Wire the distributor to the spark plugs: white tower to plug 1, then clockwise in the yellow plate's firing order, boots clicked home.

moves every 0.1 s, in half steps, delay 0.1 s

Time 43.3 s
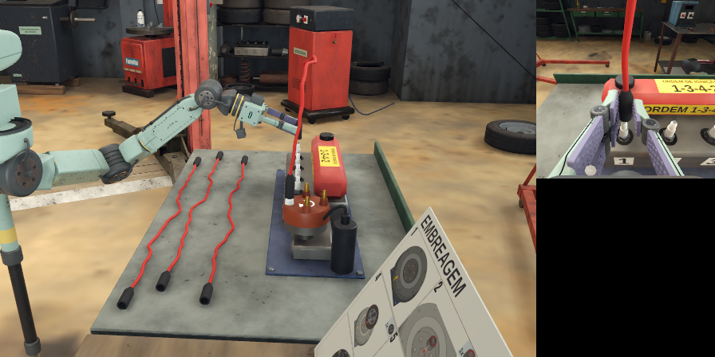C523 R520602591593535494494499400017e389633599

hold
R501508502497498499500
R501516504e493510498
R503520503e493510498
R501518502e496506499
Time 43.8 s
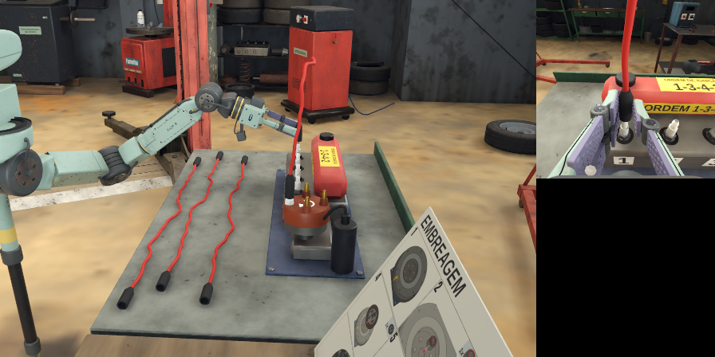C523 R520604591594535494495498400017e389635599

R500520500
R500516500
R499510498
hold
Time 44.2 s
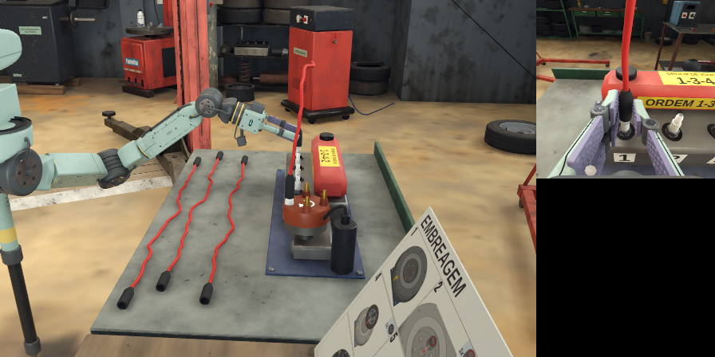C523 R520607591594535494495498400017e388637599

hold
R500510500499500503500
R502520499
R502526499499500504500
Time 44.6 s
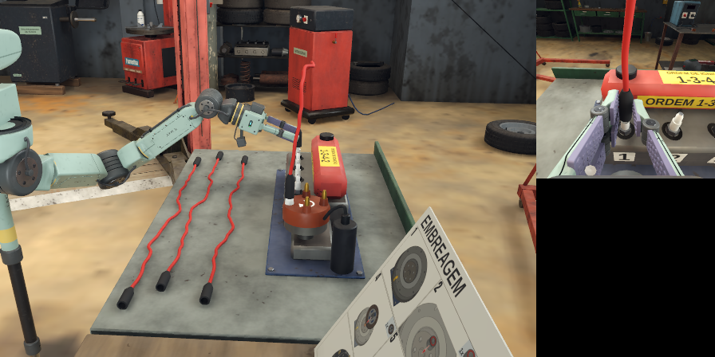C523 R520608591594534494495498400017e387638598

R502532499500500506500
R504538501499500511500
R504546501500500513500
R504554501499500515500
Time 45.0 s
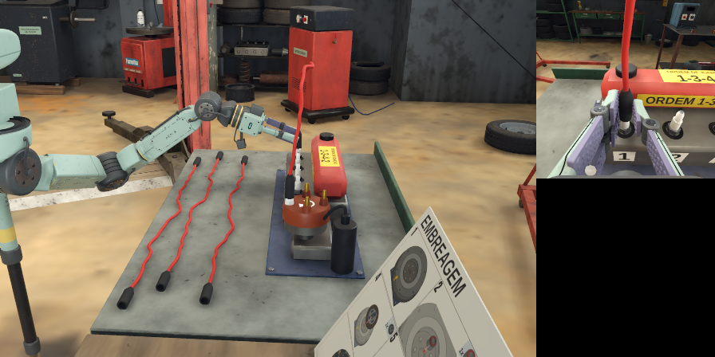C523 R520609591594533495495499400017e387639598

R506560500499500517500
hold
R506554500
hold
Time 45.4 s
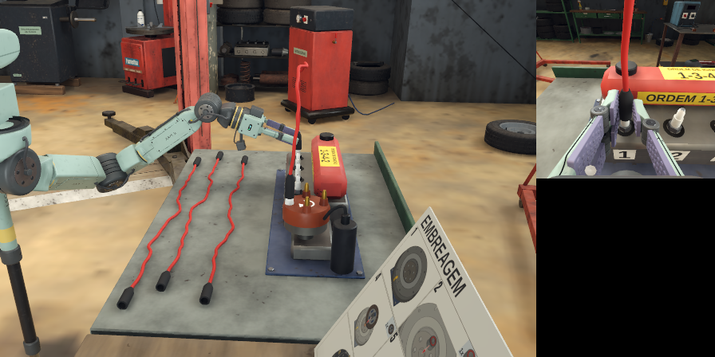C523 R519610591594534495495499400017e387640598

R506550500
R506532500497500511500
R504514501498500507500
R504502501497500505500e502484506
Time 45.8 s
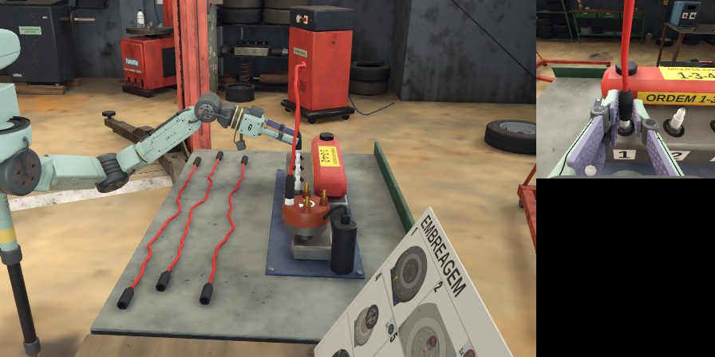C523 R519610591594534495495498400017e387640598

R503496501499500503500
hold
hold
R502496499
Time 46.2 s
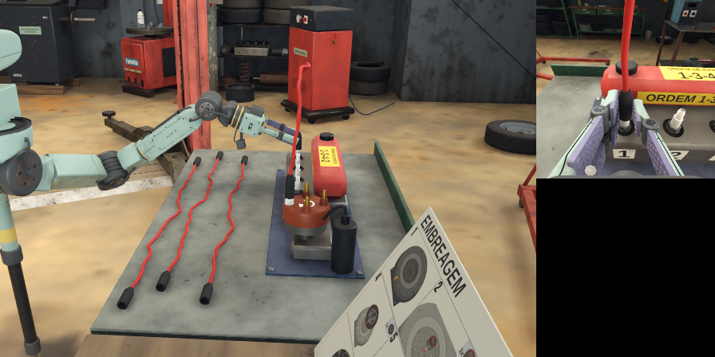C523 R520610591593536495495498400017e387638598

hold
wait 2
R500500500500500500500
hold
hold
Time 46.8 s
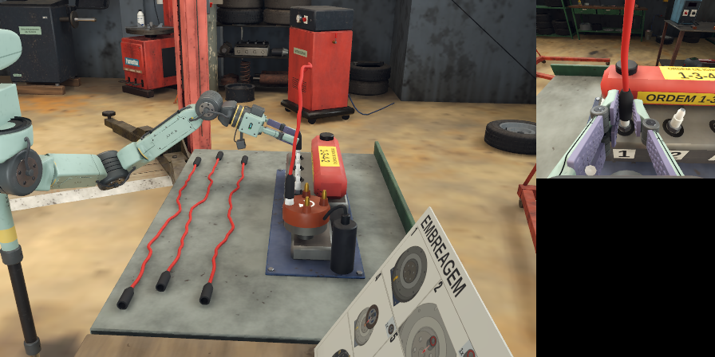C523 R520610591593536495495498400017e387638598

hold
R502498499500500500513
R498496501
R480488502499500498500
R456482500
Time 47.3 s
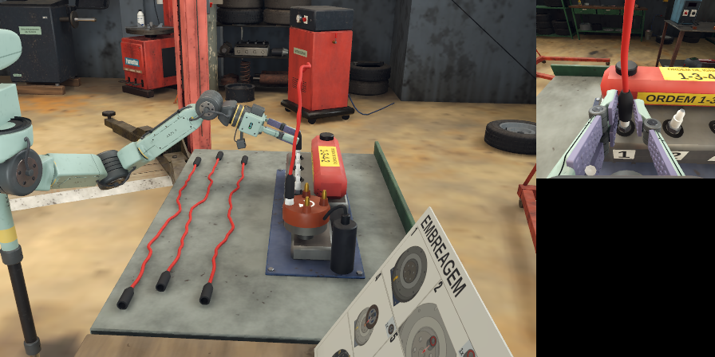C523 R519609591593536495495498400026e386638599

R445482480496496506500
R445488455490490514500
R454498431484484520500e501480508
R464508421480480523508e516472505
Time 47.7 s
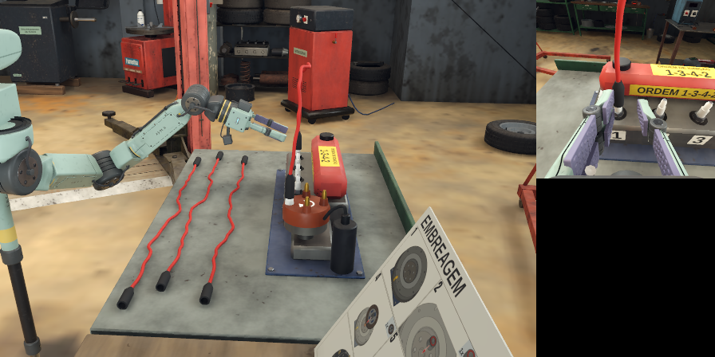C523 R508606585591540497500492400030e383637600

R472514415478478524500e533472498
R475516411478478524500e546470491
R477518413479478526500e553468489
R478518415479478526500e558466485
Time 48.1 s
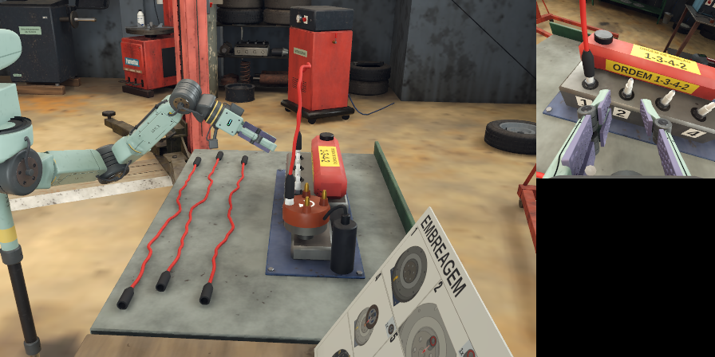C523 R501609567583555504519479404038e391631599

R480518414479478526500e561466480
R480518414478480524500e563468473
R479516410478478524500e564466470
R479516410479478526500e554444478
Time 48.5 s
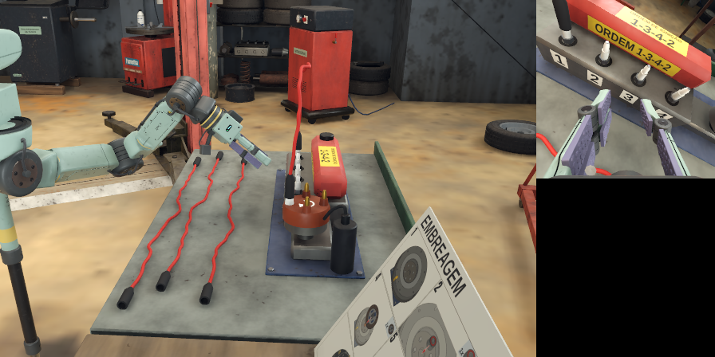C523 R497612549571570506538469413038e404625594

R479512412479478526500e543416484
R479512412478478524500e532402487
R479510410477480525500e528400482
R479508410477480525500e528410476
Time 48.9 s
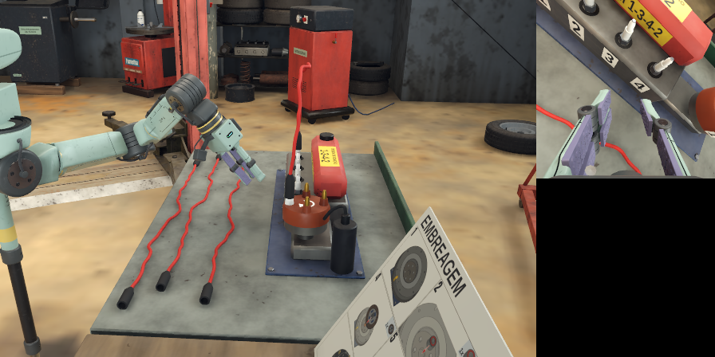C523 R492615530556583505557466426038e412605590

R479506412478478524500e538434462
R479504412478478524500e537442458
R479502410477480525500e538458456
R477500411477478525500e541478453
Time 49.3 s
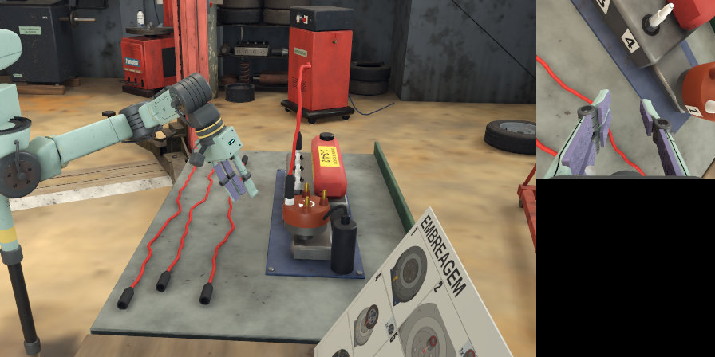C523 R488616511540592500574467442038e420592582

R479500412478478524500
R479500412478480524500
R479498410478480524500
R479498410478478524500e537506448
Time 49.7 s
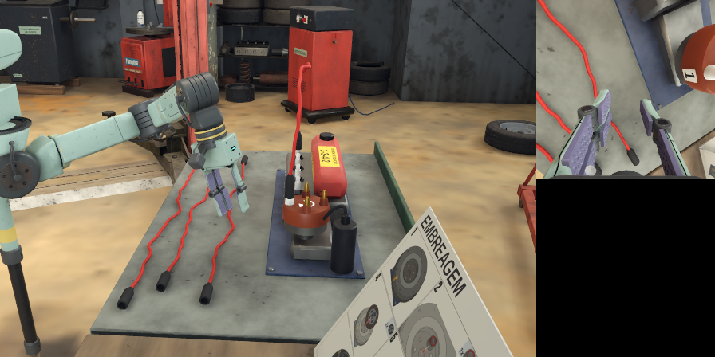C523 R483616492524597489588474460038e429593570

R479500410478478524500e532508451
R479502410478478524500e529508453
R479504410478478524500
R480510414478480522500
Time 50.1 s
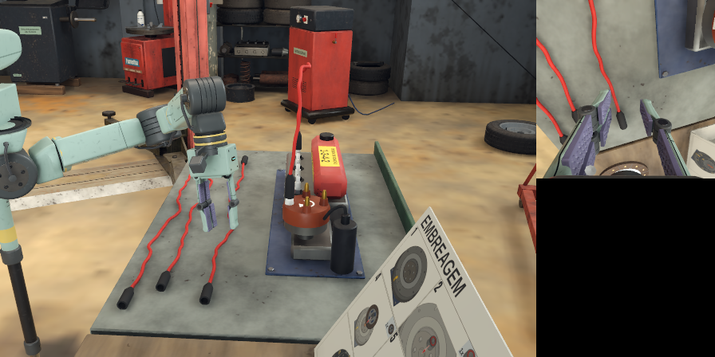C523 R478616473509597477597486478038e436594559

R484518425479482520500
R486528437483484518500
R490536457487488513500
R494538475492492507500e502524499
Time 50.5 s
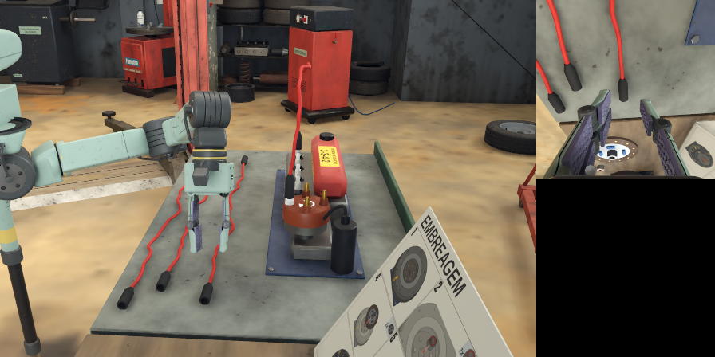C523 R475621458498594465600499492038e439601553

R497522492
R500506500
hold
hold
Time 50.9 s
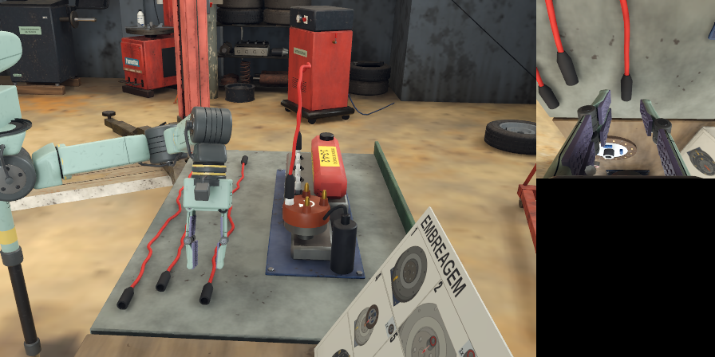C523 R474625456498593463600500495038e439603554

R501518496500502500496
R501536489500502500493
R500542487
R499538492
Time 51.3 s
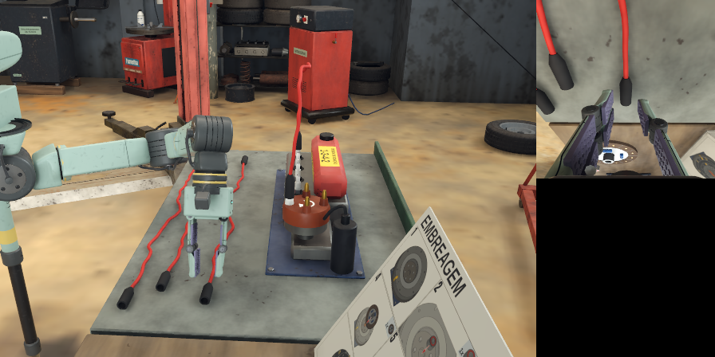C523 R474631454497593463600500494031e440606553

R499532496
R499524498498500501500
R500518500
R500510500
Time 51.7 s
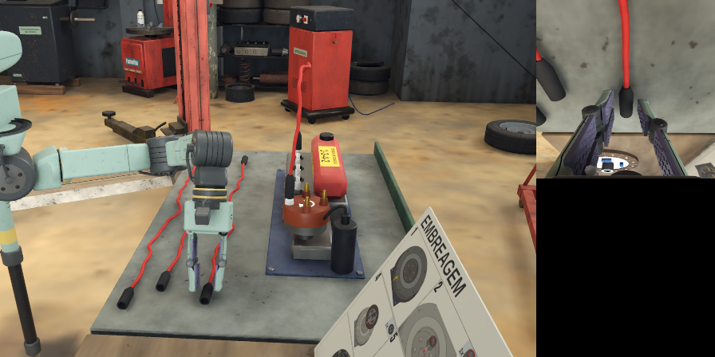C523 R474636454497592462600500494031e439610554

R500504500
hold
R500500500500500500469
hold
hold
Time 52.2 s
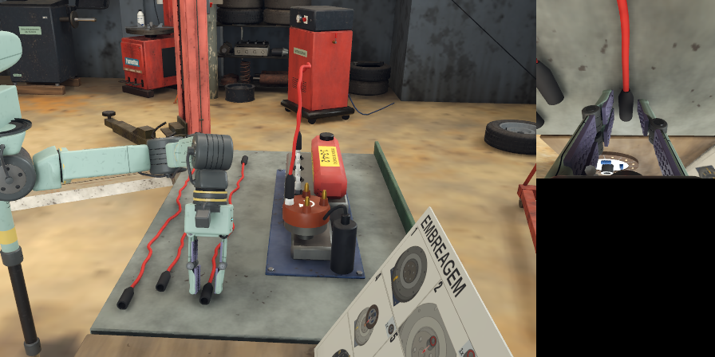C523 R474637454497593462600500494029e439610554

hold
hold
hold
hold
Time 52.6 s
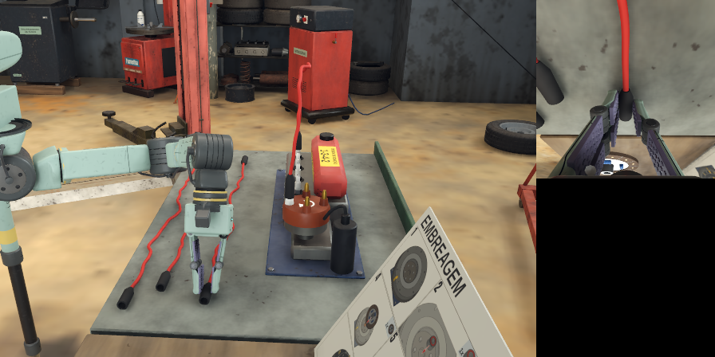C523 R474637454497593462600500494017e439610554

hold
R500496500
R500488500
R501478502501502497500
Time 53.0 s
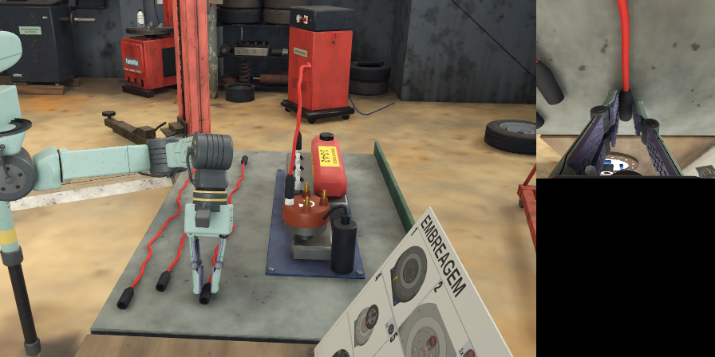C523 R474636453497592462600500494017e439610554

R501466504504504494500
R504456507507510489500e503458491
R506452511511518484500e501446491
R504460511513516483500e500456494
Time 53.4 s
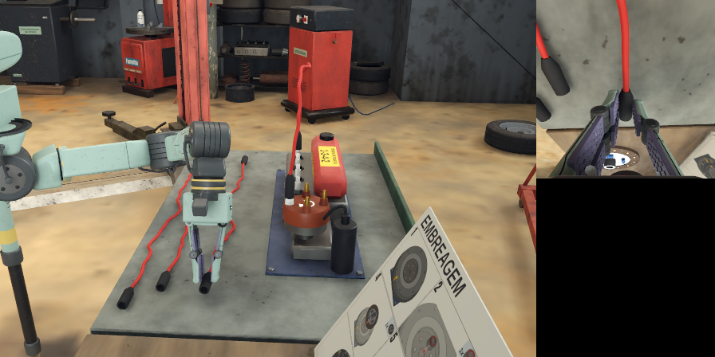C523 R475629454501594466599495488017e440602553

R502480506507508489500
hold
hold
hold
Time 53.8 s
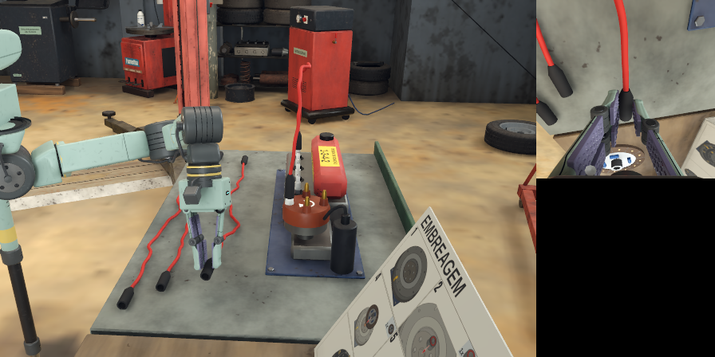C523 R475625456505595470598489482017e440599552

hold
R500478506505512490500
R500460513512522479500
R498450520515526474500
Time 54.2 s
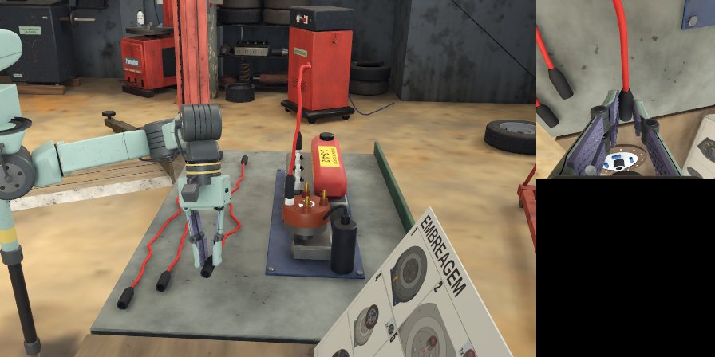C523 R475621457510596473595483474017e439596552

R498456526513524475500
R501462534513526475500
R500466538513526475500e482474529
R501468540513526475500e478472535
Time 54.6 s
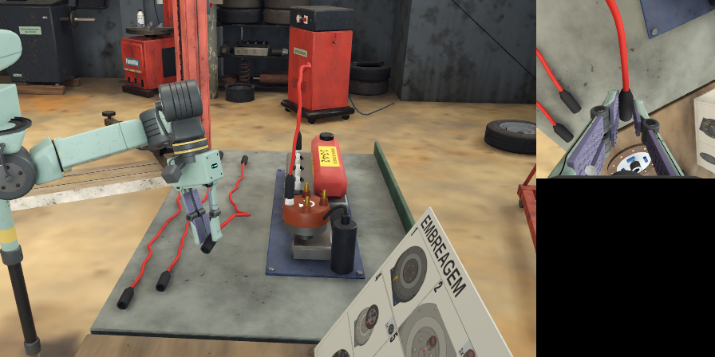C523 R475612464523595478584469455017e437590556

R502470544513524475500
R502474546513524475500
R504476545513524475500
R508474544515526474500
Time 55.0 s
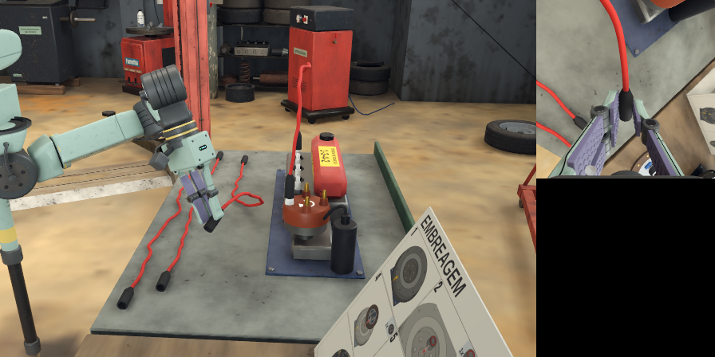C523 R476607473538591481567459437017e431587565

R512474542515526476500
R514476544513526475500
R518478542513524475500
R522480541513524475500e471504539
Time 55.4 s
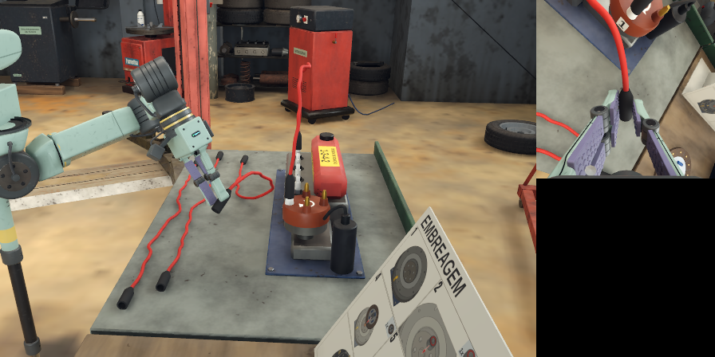C523 R479601482550584482545456423017e426587573

R526480540513526475500e469506540
R528480539513526475500
R530480539513524475500
R533484535512524473500
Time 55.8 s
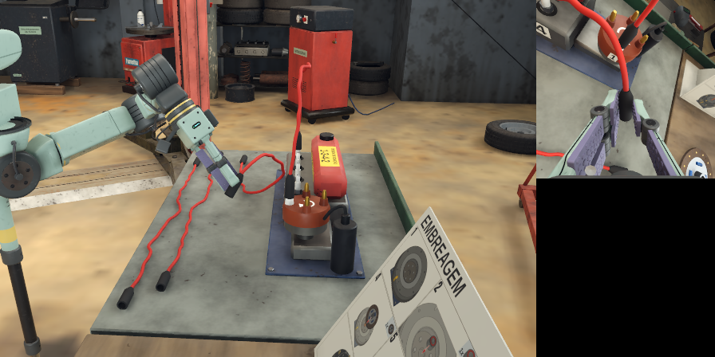C523 R484597490562576478521458412017e420590581

R535484535512524473500
R537484534514526472500
R537484534515526474500
R538486532513524475500
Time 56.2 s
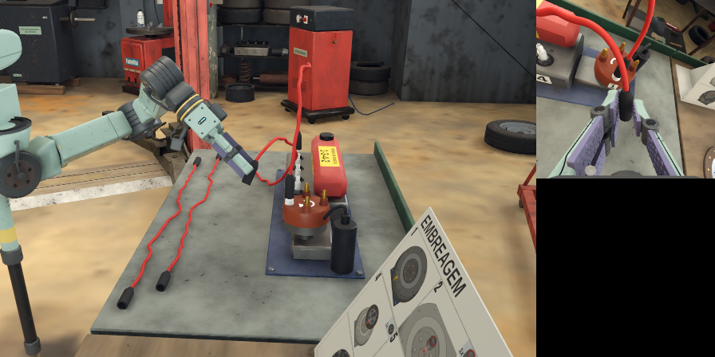C523 R492594498571565473497465407017e415596587

R540488531513526475500e475530525
R541490529512526473500
R542490526512526473500
R545494523512526473500
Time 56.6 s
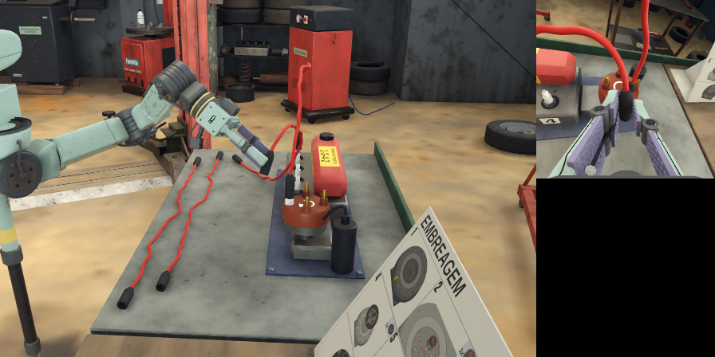C523 R501591504576554464473476407017e411603591

R547498520513524475500
R547500514513524475500
R546504510513524475500e498532501
R541508503511520477500e501526497
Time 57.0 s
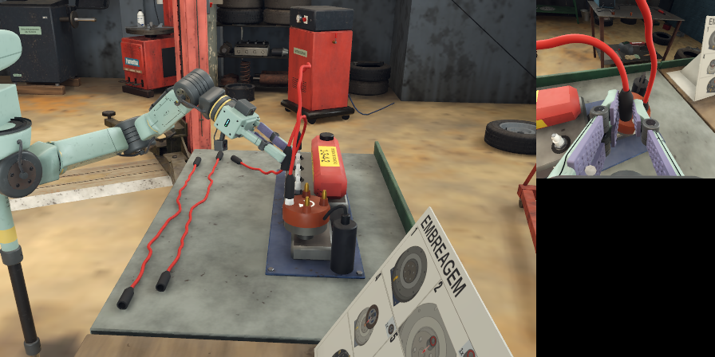C523 R511591507577544454453491412017e410611592

R535510497510516480500e504526494
R532514489506512487500e515518487
R532518487e516510486
R520514491
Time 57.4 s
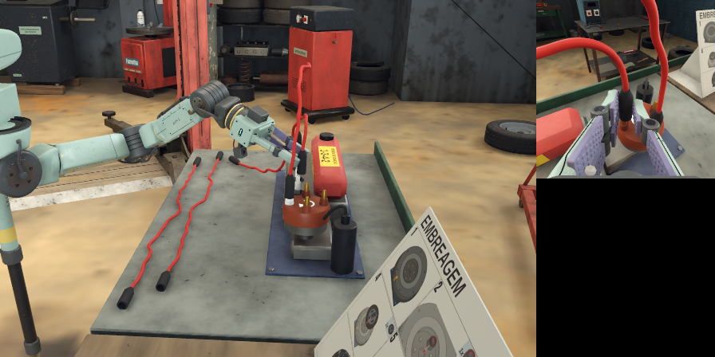C523 R518594505577538449445500417017e413615589

R507504496
hold
hold
hold
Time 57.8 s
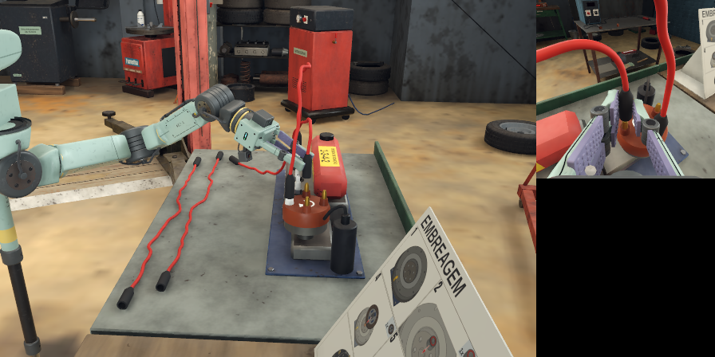C523 R519595505577538449445500416017e413615589

hold
R500508500501500504500
R501516497502500506500
R501520497
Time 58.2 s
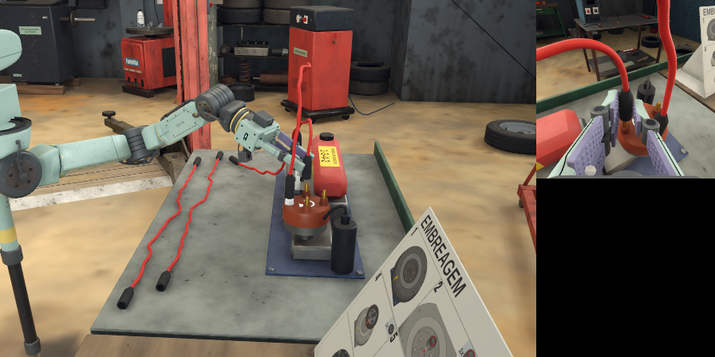C523 R519596505576540450445499416017e413615589

R500520500
R500518500
R500516500
R500520500501500502500
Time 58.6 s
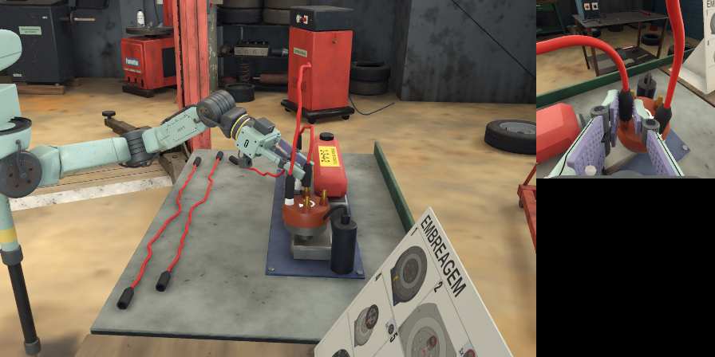C523 R520600505576540450445499416017e413618589

R500524500
R499532498502500506500
R499538498505500509500e500498500
R501546497506500513500e502494499
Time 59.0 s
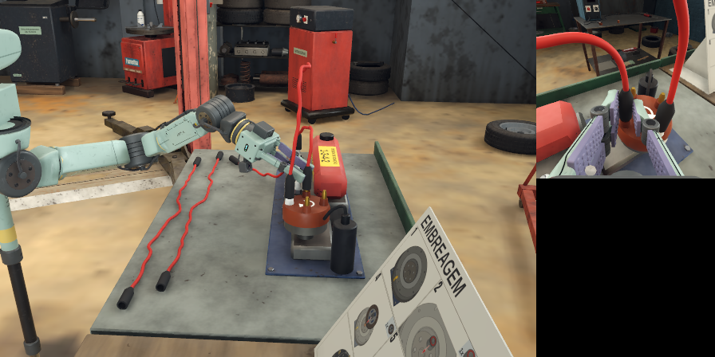C523 R520602505577539450446500416017e412620589

R503554497508502516500e502498499
R505554496e505500496
Re507496496
hold
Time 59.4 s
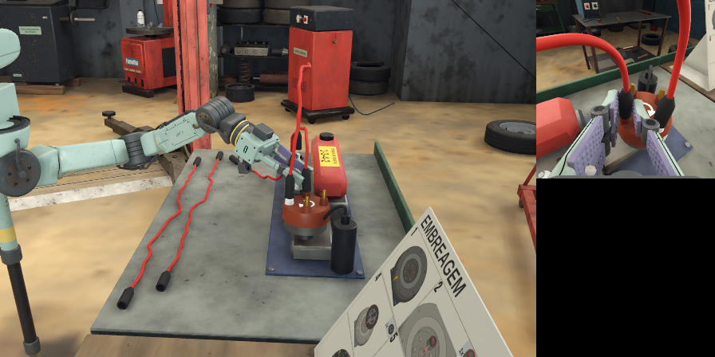C523 R519603505576540450445500416017e412619589

R507544496
R505528496503500509500
R503510497501500504500
R503502497499500503500
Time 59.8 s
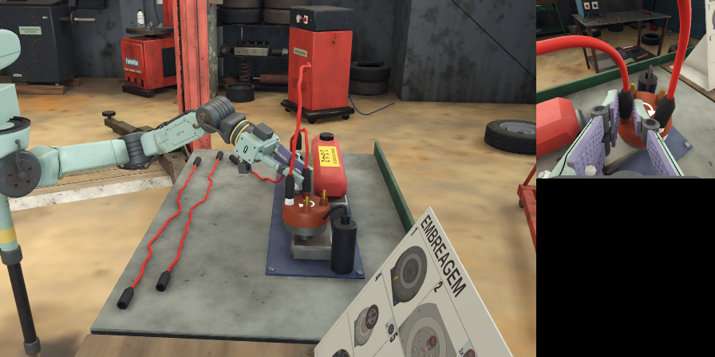C523 R519603505576540450445499416017e412620589

R503496497
R503494497500500500500
hold
hold
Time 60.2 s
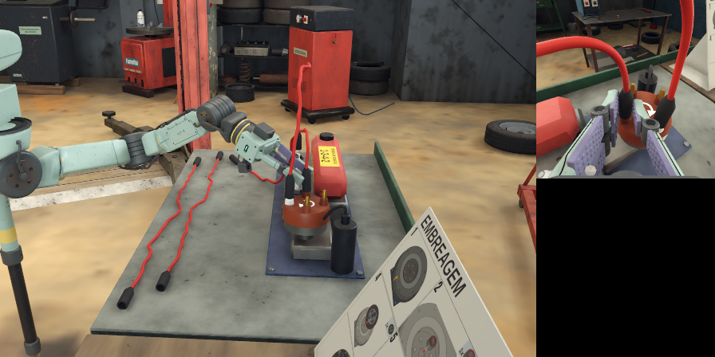C523 R519603505576542450445499416017e412619589

R501498497499500498513
R499498498
R482490510
R464482525498498501500e468496525
R458480544496490501500
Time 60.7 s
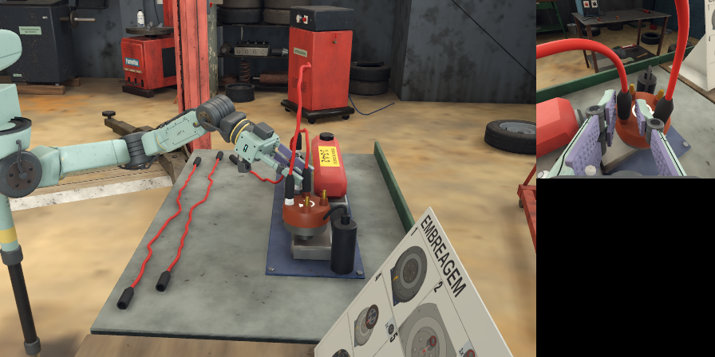C523 R517602506576541450445499416030e410619591

R460484551495482504500
R468496557494474508500
R475504559492466509508
R480510559492464509500e470492518
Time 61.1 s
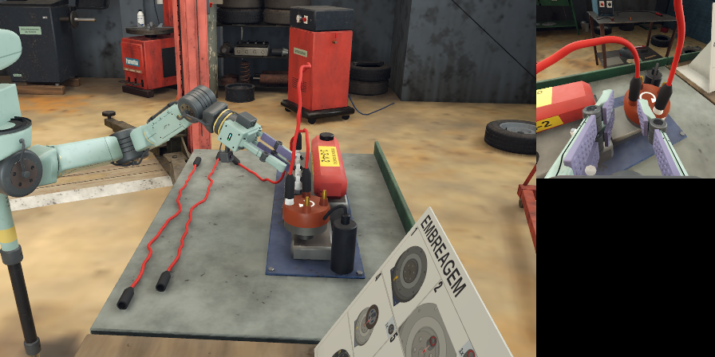C523 R509599517581542460459493409030e402619597

R482514559491464511500
R484516560491462511500
R483516558490464509500
R484516560493464511500
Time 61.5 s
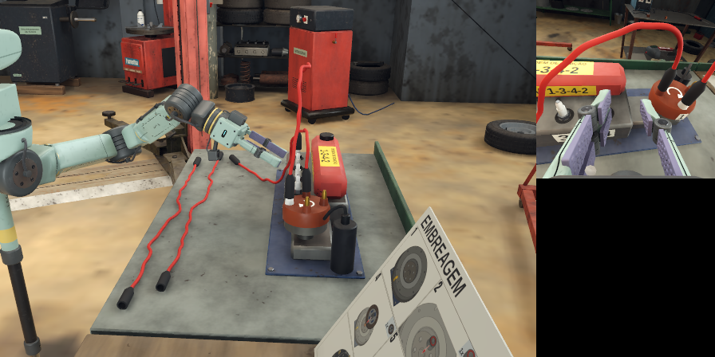C523 R505602530587546480486485402038e397618599

R484516560493462511500e488488508
R484516560491462511500e488482508
R486518559490464509500
R487516561490462509500
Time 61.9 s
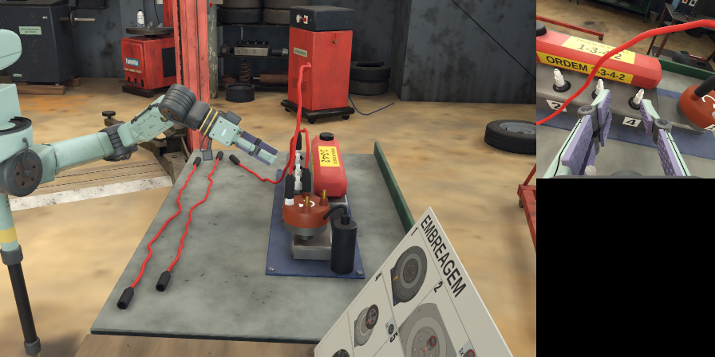C523 R502605543585552501514478403038e394616601

R486516559493464511500
R484514560493464511500e497482503
R484514560491464511500
R484514560491462511500
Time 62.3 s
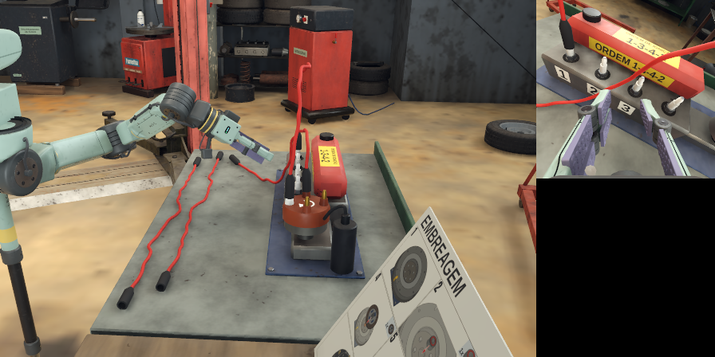C523 R499609556579559519540475412038e394614601

R484514560490462509500
R484512560492462509500
R484510560493464511500e501482502
R484508560491464511500e501478502
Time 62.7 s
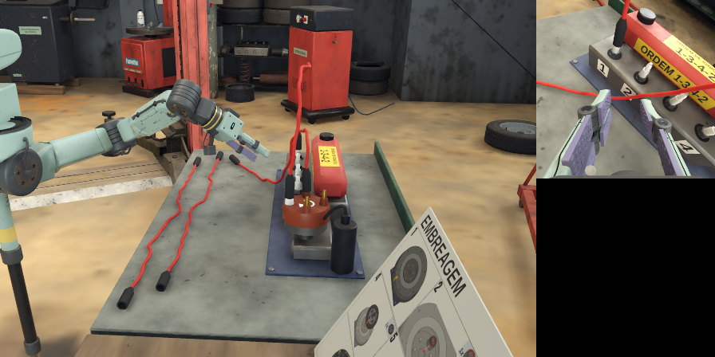C523 R495611569567566535564473428038e394612601

R482508561491462511500e499466503
R483506558493464511500
R482506561492464509500e483434506
R482504561490464509500e475414506
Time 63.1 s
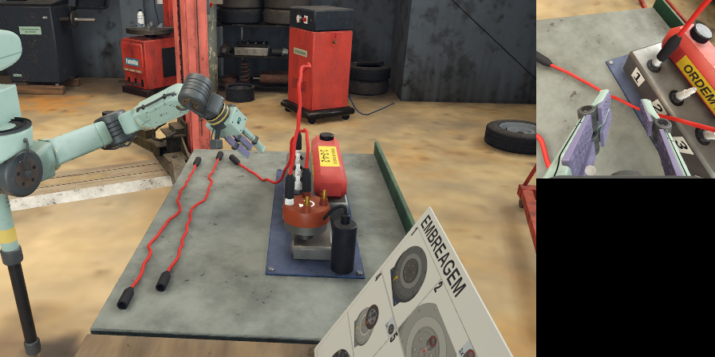C523 R492613582550573546583475450038e393603602

R481502563490462509500e482410497
R482504561491462511500e491424490
R482502561491464511500e494438489
R482500559492464509500e503458489
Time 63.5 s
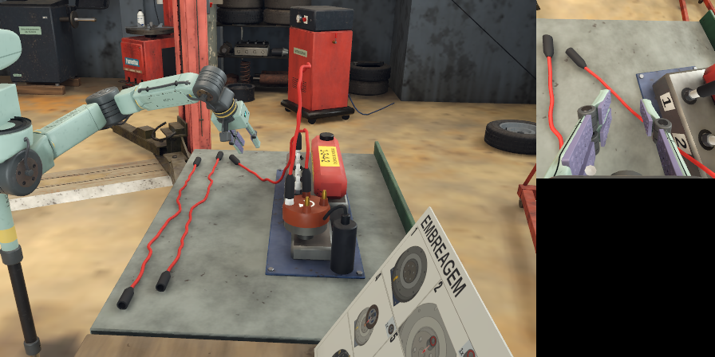C523 R488614595530579553595479477038e390587601

R482502559492464509500e508464487
R483504558490464509500e512468485
R484502560490464509500e516478486
R483504558492464509500
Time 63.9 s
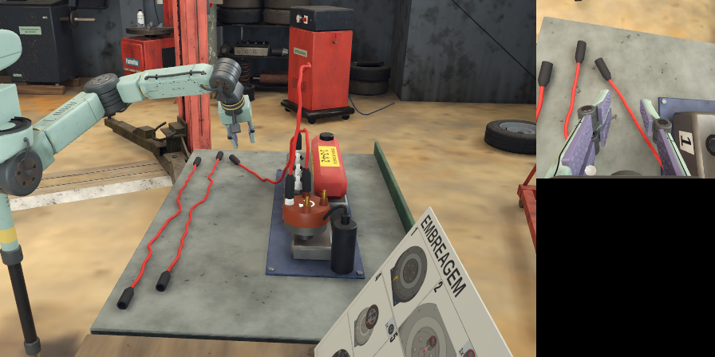C523 R484614608510584553599485505038e393580598

R483508556493464511500
R483512558491464511500
R484518554492466509500
R486526547494466508500e528500482
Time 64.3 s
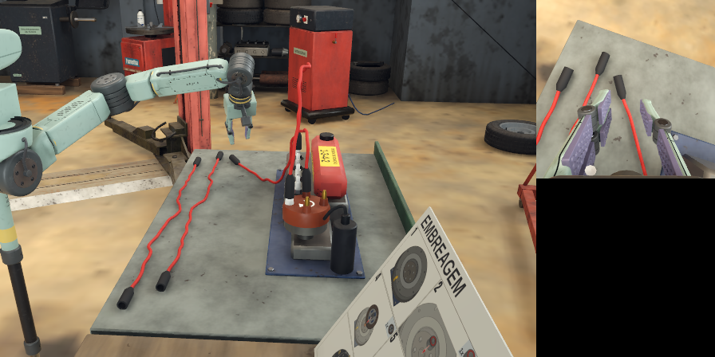C523 R481616621490588547595494531038e399582595

R489530535494472508500e525494481
R493530523496480506500e519502487
R496532514499490503500
R498522507500496500500
